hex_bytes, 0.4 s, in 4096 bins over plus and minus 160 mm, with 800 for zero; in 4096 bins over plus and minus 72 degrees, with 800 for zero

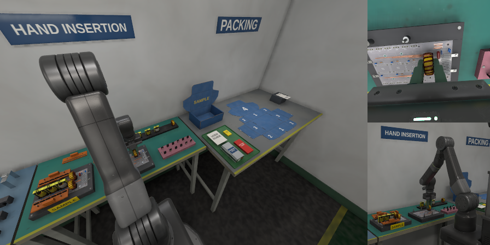R -296 630 506, 0 100 0, 86 0 52, 19. Base. Camera 701, 0 62 78, 100 0 0

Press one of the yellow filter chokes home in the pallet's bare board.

815801842800800800FFF800800800
